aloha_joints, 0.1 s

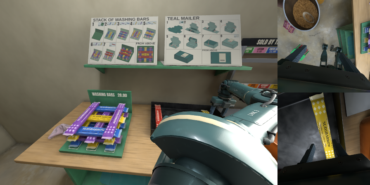R joints 83 126 -96 50 -80 83 -12, -65 -790 102, -1 -1 -100, -90 -43 1, 59. L joints 144 42 -119 94 -52 98 -136, 423 228 361, 0 0 -100, 0 -100 0, 110. Torso joints 348. Base. Head -55 26. Camera 82 -75 507, 52 -74 -44, -82 -57 0
[2.511, 0.732, -2.080, 1.635, -0.905, 1.715, -2.368, 1.00, 1.452, 2.193, -1.684, 0.871, -1.390, 1.448, -0.213, 0.53, 0.348, 0.000, 0.000, 0.000, -0.960, 0.455]

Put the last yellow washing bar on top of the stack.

[2.511, 0.732, -2.080, 1.635, -0.905, 1.715, -2.369, 1.00, 1.487, 2.164, -1.731, 0.799, -1.389, 1.427, -0.257, 0.53, 0.348, 0.000, 0.000, 0.000, -0.959, 0.455]
